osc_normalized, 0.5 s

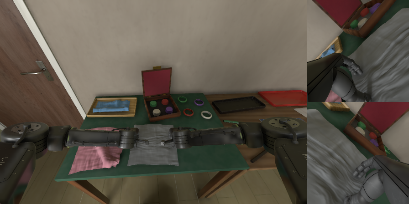R 492 -105 12, 2 0 -100, 100 2 1, 45, tips 12 3 104, 20 57 105, 5 64 105, -8 34 55, -18 33 49. L 493 95 13, 2 0 -100, -100 -1 -2, 46, tips 12 -4 104, 20 -58 106, 5 -68 105, -8 -33 56, -18 -33 50. Base. Head 0 41. Camera 134 0 608, 75 0 -66, 0 -100 0

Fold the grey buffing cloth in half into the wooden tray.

[0.092, 0.000, -0.007, 0.000, 0.000, 0.000, 1.00, 0.024, 0.275, -0.102, -0.015, -0.130, -0.046, -0.006, -0.161, -0.047, 0.000, 0.000, -0.018, 0.004, 0.000, -0.016, 0.088, 0.006, -0.006, 0.000, 0.000, 0.000, 1.00, 0.025, -0.280, -0.105, -0.015, 0.126, -0.049, -0.003, 0.171, -0.047, 0.000, 0.000, -0.020, 0.004, -0.001, -0.022, -0.002, 0.000, 0.000, 0.000, 0.000]
